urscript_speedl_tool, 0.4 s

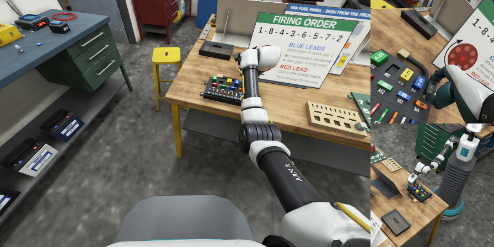R 307 475 604, -4 100 -1, 30 2 95, 22, tips 15 28 124, 24 64 125, 6 64 124, -10 43 56, -22 42 51. Base. Camera 531, 0 81 59, 100 0 0

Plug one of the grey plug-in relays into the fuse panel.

speedl(in_tool([-0.001, 0.004, -0.018, 0.00, 0.00, 0.00]), a=5)
rq_move(237)
set_thumb([0.000, 0.000, 0.000])
set_index([0.000, 0.000, 0.000])
set_middle([0.000, 0.000, 0.000])
set_ring([0.000, 0.000, 0.000])
set_little([0.000, 0.000, 0.000])
set_base([0.000, 0.000, 0.000])
